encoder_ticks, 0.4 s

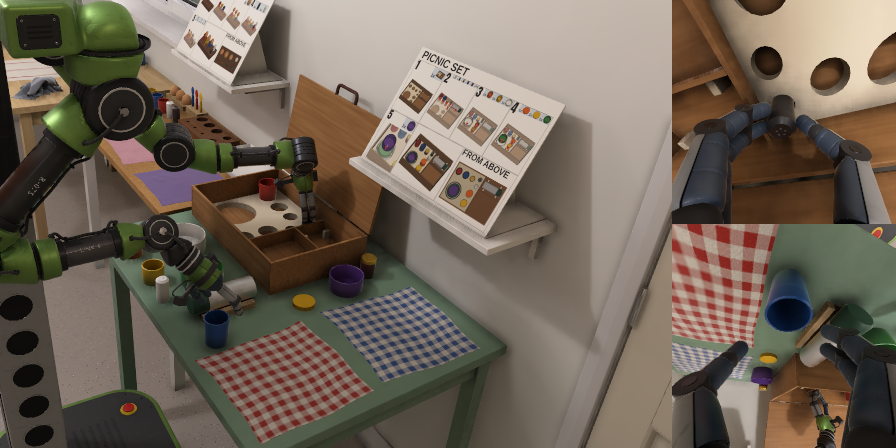R joints -1 -52 143 -36 -53 -95, 278 -249 111, 43 15 -89, -45 89 -6, 80, tips 0 -49 145, 12 48 146, -12 48 147. L joints -16 36 55 -39 -81 -88, 710 106 67, 15 -6 -99, 35 94 -1, 28, tips 0 22 146, 12 -22 146, -12 -24 147. Torso joints 618. Base. Camera -219 -1369 1027, 50 71 -49, 84 -53 9
2039,1453,3673,1644,1446,973,80,0,-49,145,12,48,146,-12,48,147,1862,2457,2677,1599,1124,1051,28,0,22,146,12,-22,146,-12,-24,147,618,0,0,2048

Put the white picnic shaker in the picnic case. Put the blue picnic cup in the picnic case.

2039,1453,3673,1644,1446,973,80,0,-49,145,12,48,146,-12,48,146,1863,2457,2678,1599,1124,1050,37,0,28,146,12,-27,146,-12,-26,147,618,0,0,2048
